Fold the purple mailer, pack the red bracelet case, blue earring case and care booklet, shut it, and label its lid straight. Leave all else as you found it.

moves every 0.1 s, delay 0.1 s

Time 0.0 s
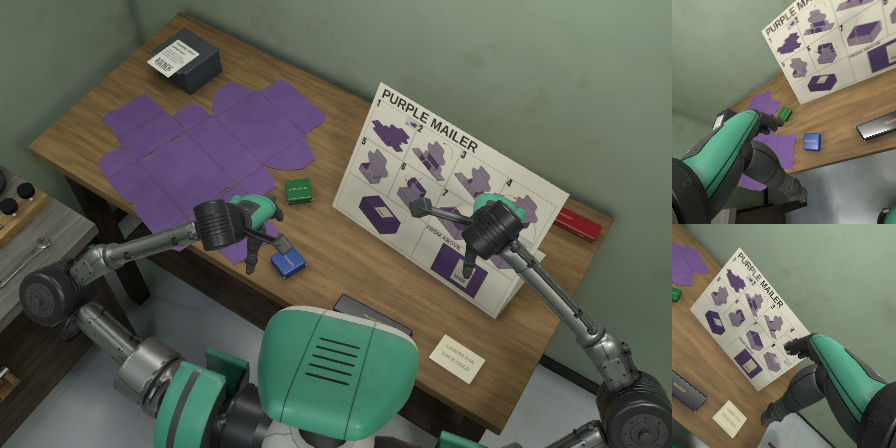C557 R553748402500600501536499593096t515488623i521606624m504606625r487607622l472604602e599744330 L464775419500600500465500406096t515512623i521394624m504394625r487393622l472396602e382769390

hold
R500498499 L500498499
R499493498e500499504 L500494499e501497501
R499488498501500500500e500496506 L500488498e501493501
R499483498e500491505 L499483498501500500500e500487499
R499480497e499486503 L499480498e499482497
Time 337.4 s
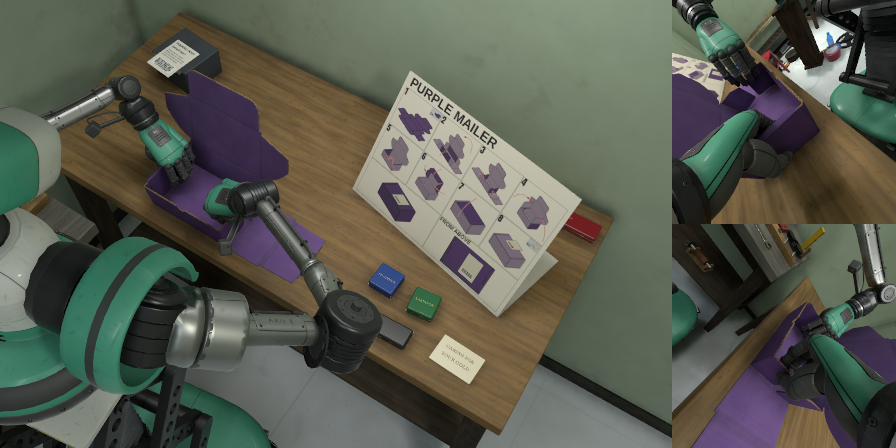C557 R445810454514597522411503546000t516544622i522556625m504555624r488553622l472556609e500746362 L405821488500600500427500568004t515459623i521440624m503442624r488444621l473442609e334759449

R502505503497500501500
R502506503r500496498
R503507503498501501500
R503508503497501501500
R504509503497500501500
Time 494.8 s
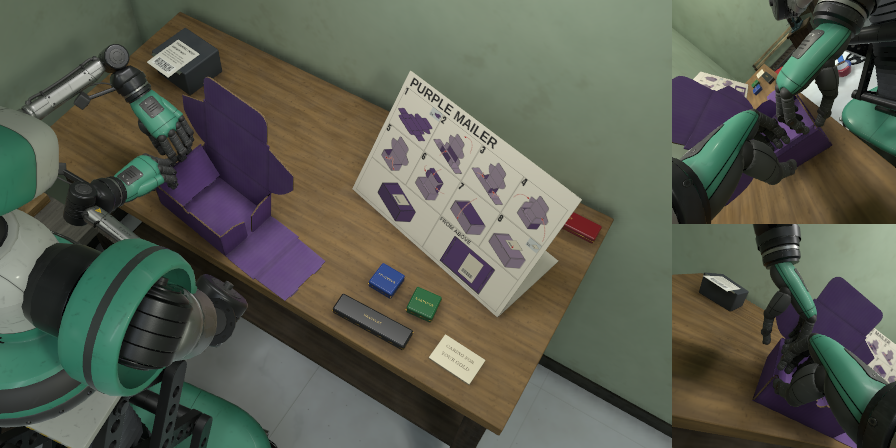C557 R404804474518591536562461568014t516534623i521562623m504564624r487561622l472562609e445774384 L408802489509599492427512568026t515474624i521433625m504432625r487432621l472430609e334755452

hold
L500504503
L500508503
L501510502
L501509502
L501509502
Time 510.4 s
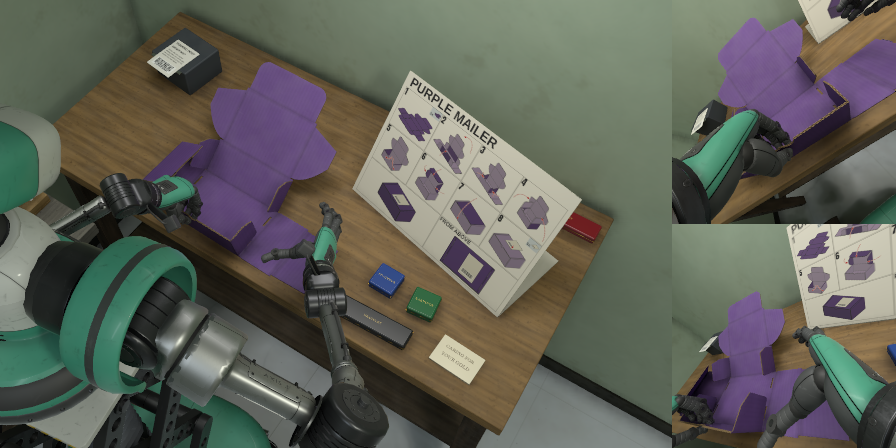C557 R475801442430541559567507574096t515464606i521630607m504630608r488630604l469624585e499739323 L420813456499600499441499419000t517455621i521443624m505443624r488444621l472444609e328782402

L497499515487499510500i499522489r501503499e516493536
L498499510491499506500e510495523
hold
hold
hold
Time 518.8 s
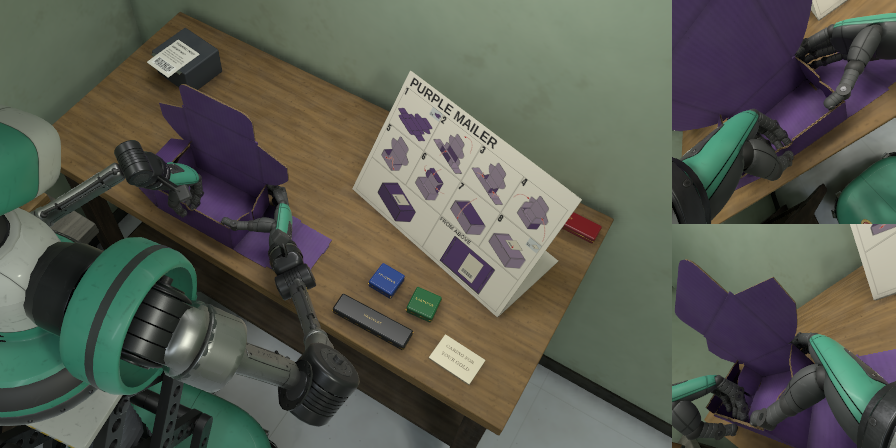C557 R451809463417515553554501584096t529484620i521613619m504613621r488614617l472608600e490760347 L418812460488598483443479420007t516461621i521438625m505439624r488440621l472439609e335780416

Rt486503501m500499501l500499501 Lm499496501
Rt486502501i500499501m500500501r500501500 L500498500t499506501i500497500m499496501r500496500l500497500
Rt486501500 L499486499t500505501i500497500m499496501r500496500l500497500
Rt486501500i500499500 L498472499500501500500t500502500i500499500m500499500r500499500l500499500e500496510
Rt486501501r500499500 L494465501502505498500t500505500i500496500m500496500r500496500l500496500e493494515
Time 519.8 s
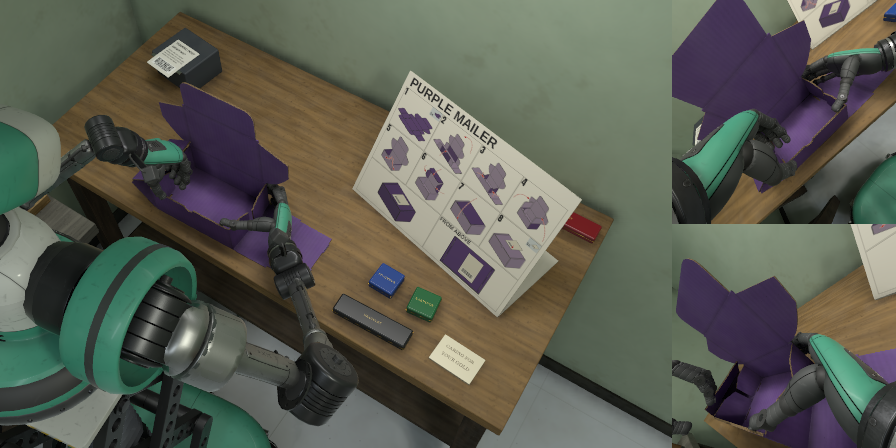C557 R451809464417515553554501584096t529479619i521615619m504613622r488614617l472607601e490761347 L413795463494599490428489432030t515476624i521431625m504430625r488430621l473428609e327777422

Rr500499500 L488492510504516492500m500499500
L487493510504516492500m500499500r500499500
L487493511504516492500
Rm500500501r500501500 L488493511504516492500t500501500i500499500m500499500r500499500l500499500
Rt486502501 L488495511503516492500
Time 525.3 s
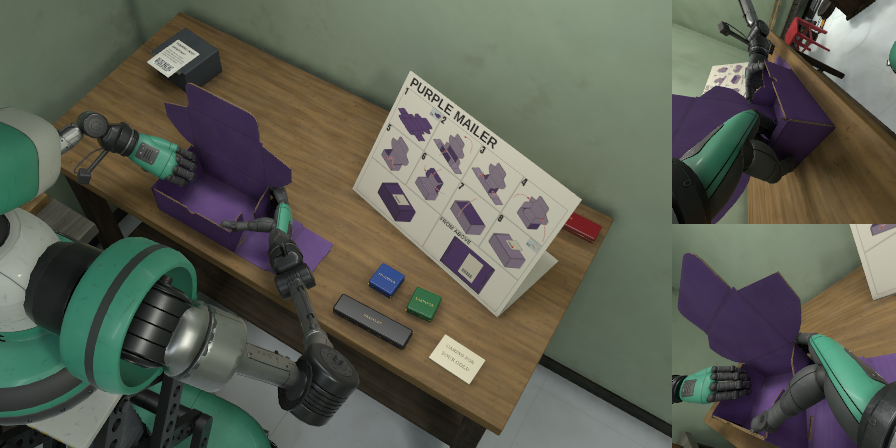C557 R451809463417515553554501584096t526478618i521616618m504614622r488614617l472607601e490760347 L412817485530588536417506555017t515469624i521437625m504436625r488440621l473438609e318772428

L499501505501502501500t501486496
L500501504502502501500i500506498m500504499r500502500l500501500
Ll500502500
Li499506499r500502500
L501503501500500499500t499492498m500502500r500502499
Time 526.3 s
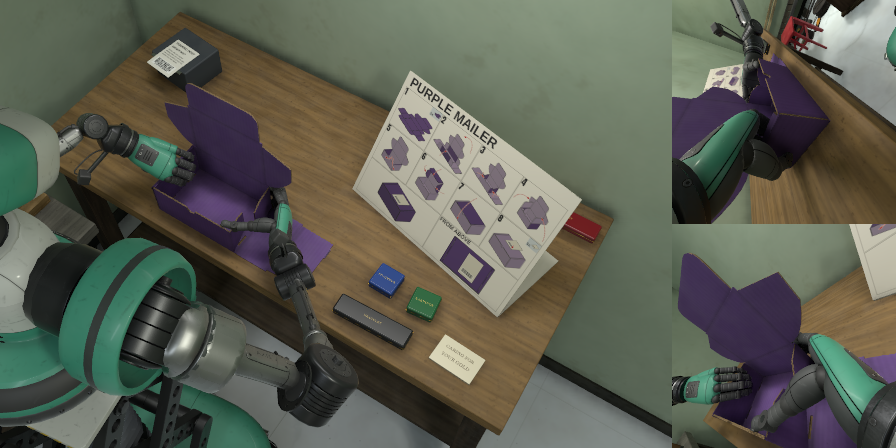C557 R451809463417515553554501584096t526479619i520616618m504614622r488614617l472607601e490760347 L411819487532586540419504558005t514462622i521442624m504442625r487442621l472442609e318772428

L500512501500500500500
Lr500501500
hold
hold
L500509500
L500511500t504490497m500502499
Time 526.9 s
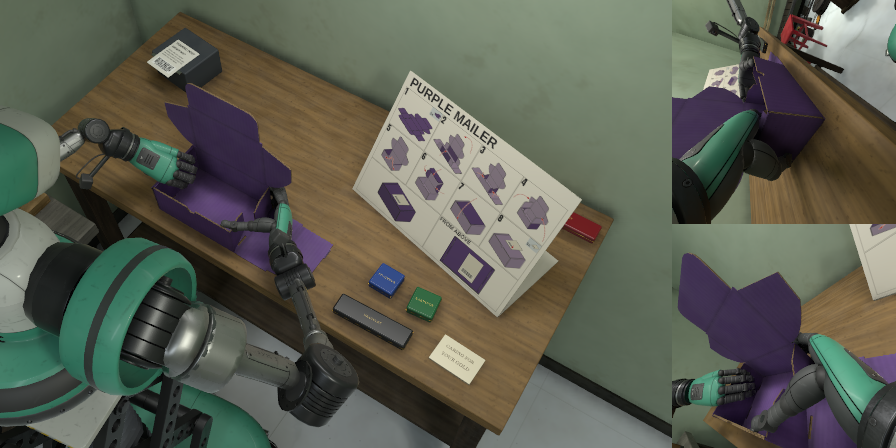C557 R451809463417515553554501584096t526479619i520616618m504614622r488614617l472607601e490760347 L412821487533585541419504558004t513462622i521443624m504442624r487442621l472442609e319773427

L500512500
L499512500
hold
Lt504489496
hold
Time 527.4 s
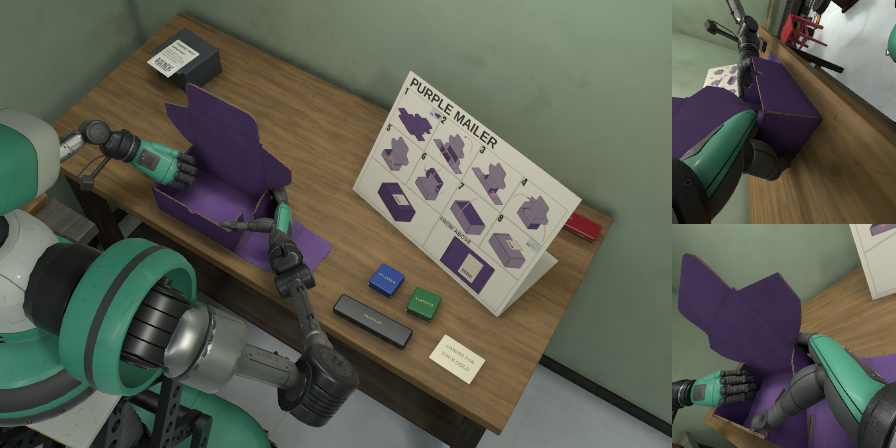C557 R451809463417515553554501584096t526479619i520616618m504614622r488614617l472607601e490760347 L412822487533585541418504558005t513462622i521443624m504442624r487442621l472442609e319773427

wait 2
L499511499502500499500t503491498i500504499m500501500
L499512499504500498500t503493498i500503499
Lt503495499i500502499m500500501
L498512500502501499500t503495499i500501500
Lt503496499
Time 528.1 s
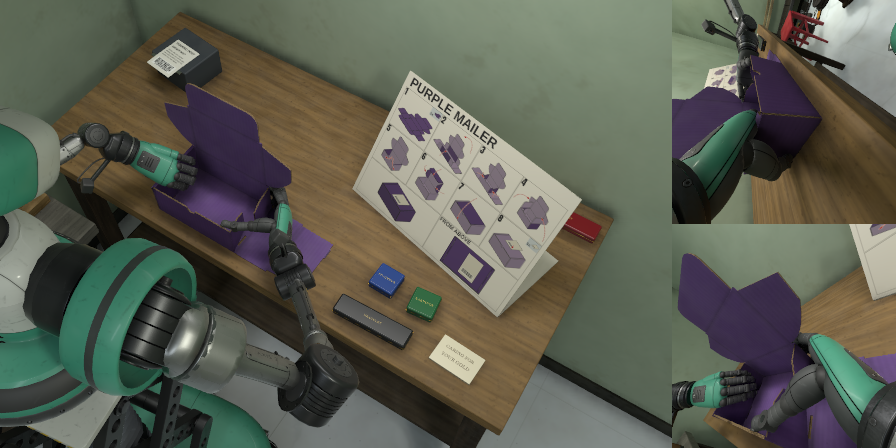C557 R451809463417515553554501584096t526479619i520616618m504614622r488614617l472607601e490760347 L412822487534584543418503557005t513463623i521443624m504442624r487442621l472442609e318773426

Lt502496499i500501500
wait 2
Lt502497500
hold
Lt502495499
Li500502500m500501500
Lt501496499
L498509500t500499500i500501500r501500500
L498506499t500501500i500500499m500499500r500499500
L498505499501501499500t500501500i500499500l500499500
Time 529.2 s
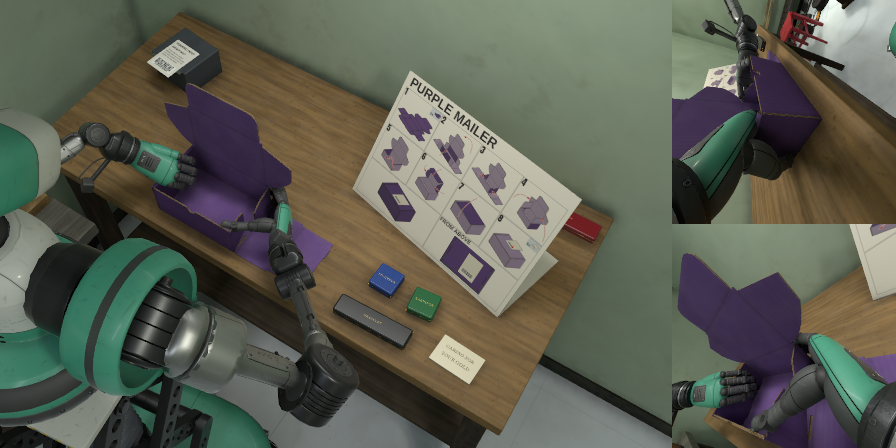C557 R451809463417515553554501584096t526479619i520616618m504614622r488614617l472607601e490760347 L412822487533584543418503557007t514465624i521443625m504442625r488442621l472442609e318773426

L499504500t500499500i500500499r499500500l500499500
L500502500t501500500i500499500
L500500499501500499500t500502500i500498500m500498500r500498500l500498500
L501497499500500500500t500509500i500491501m500491500r500490500l499490500
L502493499498500501500t500504500i500497500m500496500r500495500l500493500
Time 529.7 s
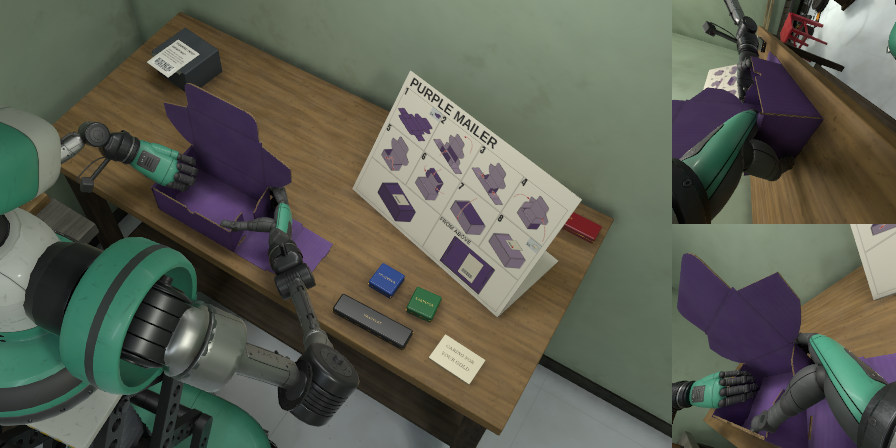C557 R451809463417515553554501584096t526479619i521616618m504614622r488614617l472607601e490760347 L412822487533584542418503558013t514467624i521440625m504440625r487440621l472440609e318773426

L502489500497500501500t501507500i500493500m500493500r500493500l500491500
L502489500498500502500t501505500i500493500m500495500r501494500l501493500
L501493500i500493500m500495500
L500498500i500496500
hold
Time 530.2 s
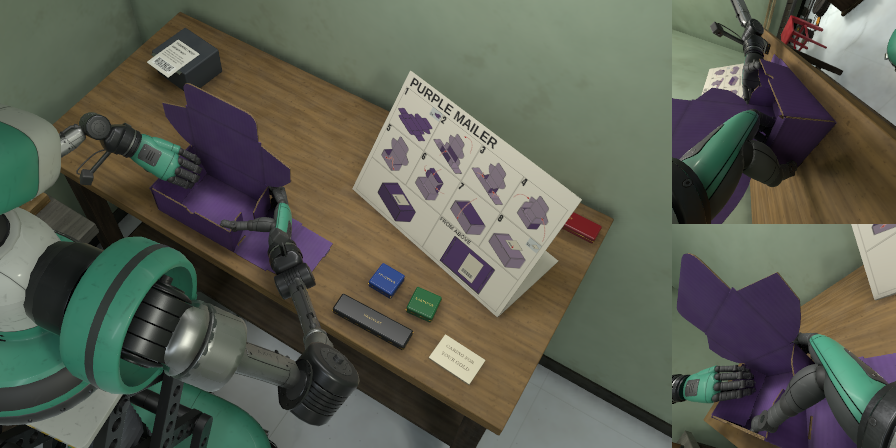C557 R451809464417515553554501584096t526479619i521616619m504614622r488614617l472607601e490760347 L413817486531586540418503558032t515476624i521427625m504430625r488429621l473428609e319772428

hold
Li499502500
hold
Li500503500
Li500503500
Li500503500
Li500503499
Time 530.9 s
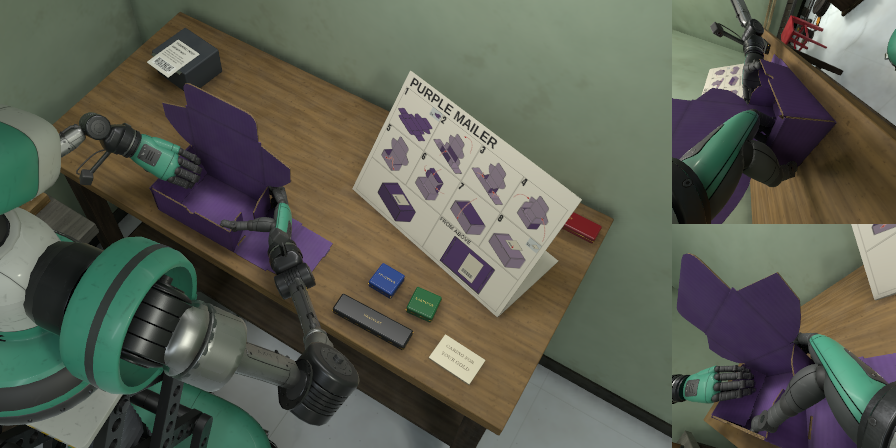C557 R451809464417515553554501584096t526479619i521616619m504614622r488614617l472607601e490760347 L413817486531586540418503558033t515476624i521428626m504430625r488429621l473427609e318772428

hold
Rt489504501m500499500r500501500 Li500503499
Rt489508503i500495502m500498500 Li500503500
R500504499t489508503r500499500
Rt489508503m500498501
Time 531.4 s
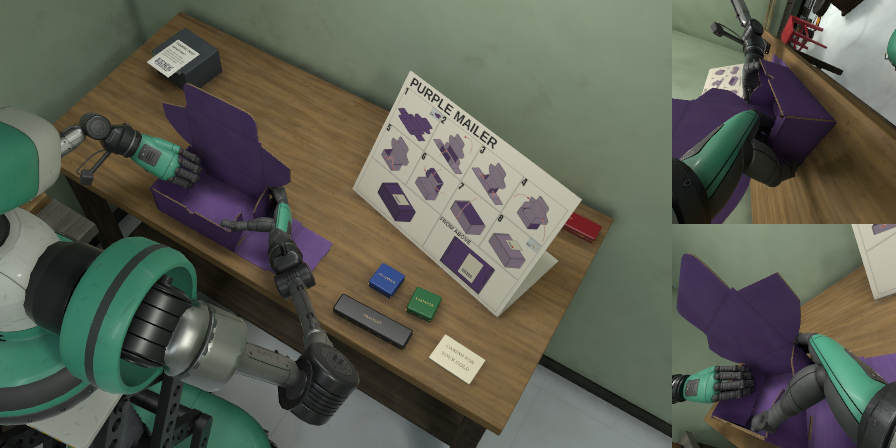C557 R451809464417515553554501584096t526480619i521615619m504613622r488615617l472607601e490760347 L413817486531586540418503558032t515476624i521429625m504430625r488429621l473427609e318772428

R501504499t489508503i500496502
Rt489509503r500501500 L500500501499500500500i501502500
Rt489510503i500495502m500498500l500499501
Rt489511503i500495502
Ri500495502r500499500 Li500501500
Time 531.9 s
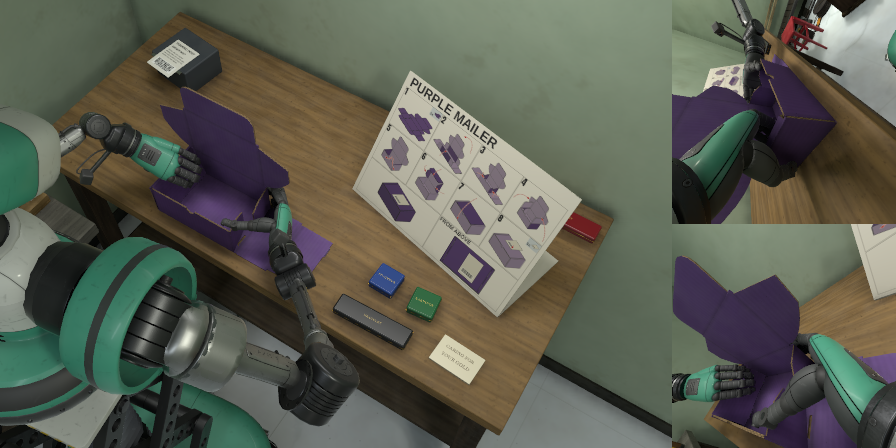C557 R451809463416515553554501584096t526484621i521612620m504611622r488615617l472606601e491760347 L413817486531587539418504557031t515476624i522430625m504430625r488429621l473427609e319772429

Rm500499501
hold
Rt489507502 Li499501500
Rt489508502i500495502m500499500r500501500l500499500
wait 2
L499501500i500502499r500504500l500504500
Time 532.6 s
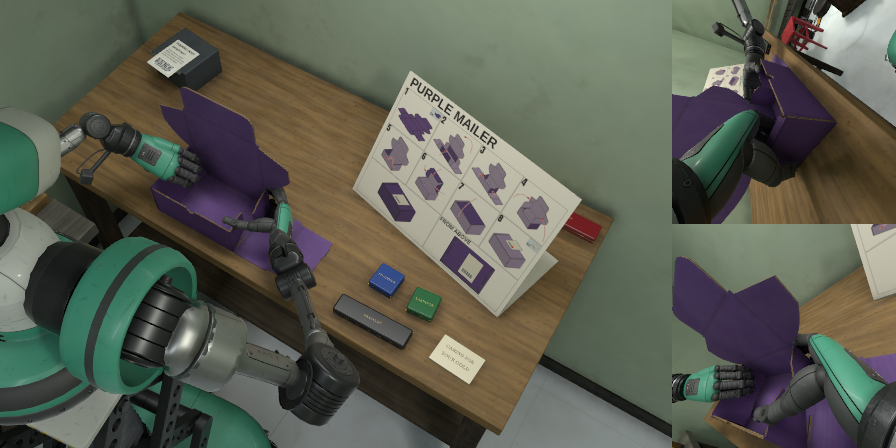C557 R451809463417515553554501584096t526489622i521611621m504608623r488614617l473602603e491760347 L413817486531587539418504558031t515476624i521430626m504430625r488429621l473427609e319772429

L498502501t501496500i500504499m500501500r500507500l500507500
L497502501t501492499i500506499m500502500
L496502501
L497502501500499500500t500492498i500506499m500502499
L498503501t500498499i500503499m500501499
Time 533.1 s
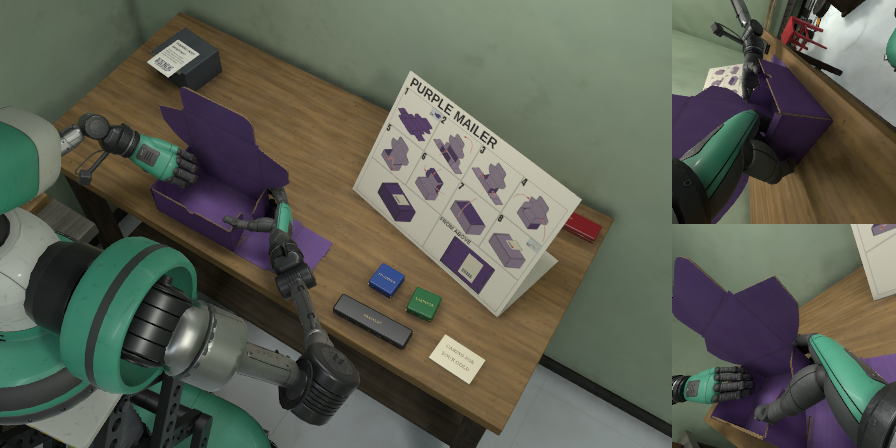C557 R451809463417515553554501584096t526490622i521610621m504608623r488615617l473602604e491760347 L411818487531587539418504557021t516469623i521434625m504432625r488436621l473434609e318772428

L499503501t500497499i500504499
L499503501t500501500i500501499
L499502501i500502500m500501501r500502500l500502500
L499502501t500501501i500502500
L499502500t500499500i500503500m500502500
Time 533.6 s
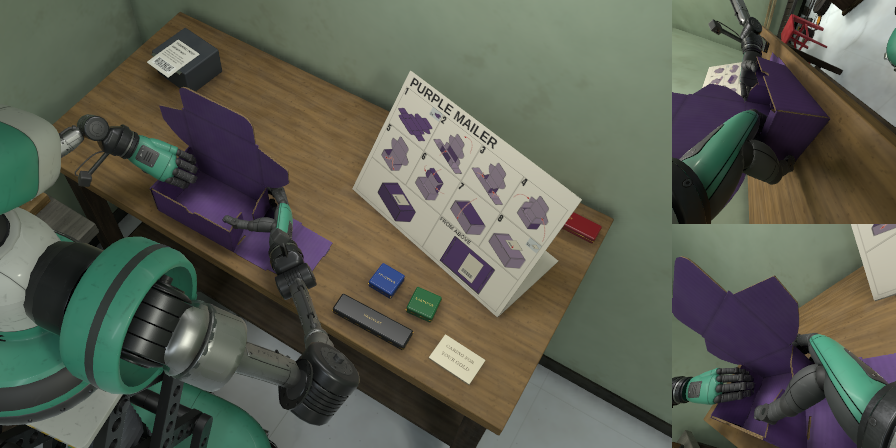C557 R451809463417515553554501584096t526490622i521610621m504608623r488615617l473602604e491760347 L411819487531587539418504557018t516468622i521436625m504433625r488437621l473435609e318772428

hold
Lt500496499i500503499
L499501501t500495499i500504499m500501500
hold
Lt500496499i500505499m500503499r500502500l500502500
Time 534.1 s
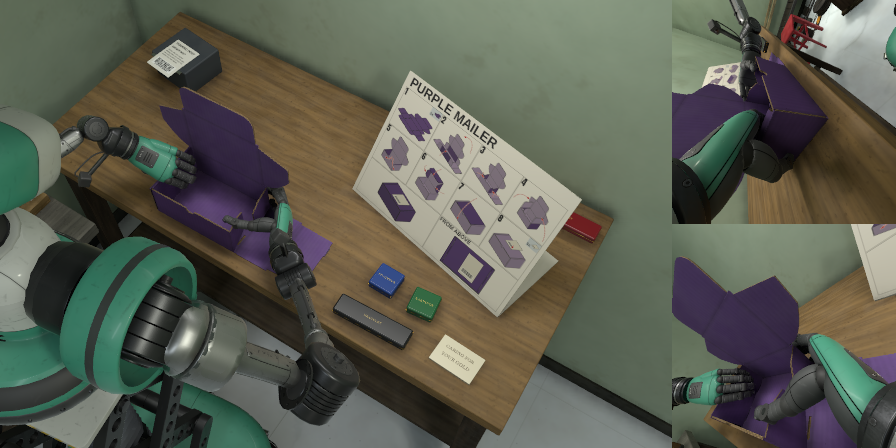C557 R451809463417515553554501584096t526490622i521610621m504608623r488615617l473602604e491760347 L411820487531587539418504557012t516464622i521438624m504435625r488438621l473436609e318772428

L500500500t500496499r500503500l500503500
Li500504500m500503500
Lr500502500
L500501500501500499500t501496499i500504499l500501500
L500505500502500499500t501495499i500504499m500502500r500502500l500502500
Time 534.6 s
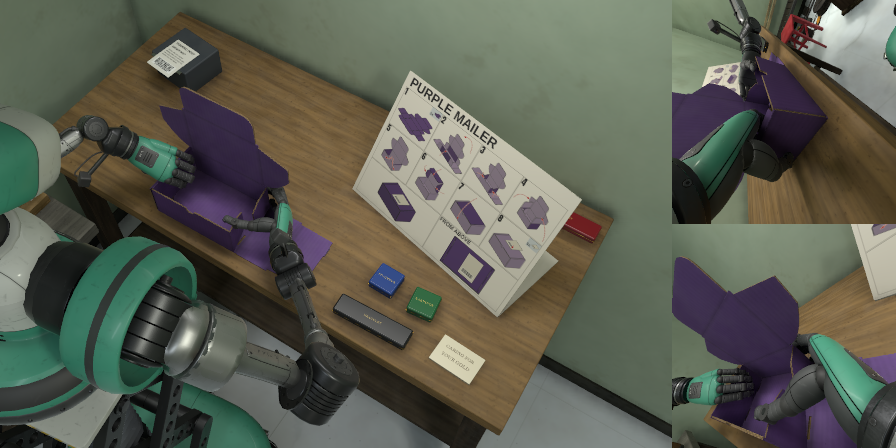C557 R451809463417515553554501584096t526490622i521610621m504608623r488615617l473602604e491760347 L411820487531586539418504557008t516463622i521441625m504438624r488441621l473439609e318772428

L500508500502500499500
L500509500502500499500t501495499i500504499
R500504499 L500510500502500498500t501494499m500501500l500502500
L499512500503500498500
L499512500t501493498m500501500
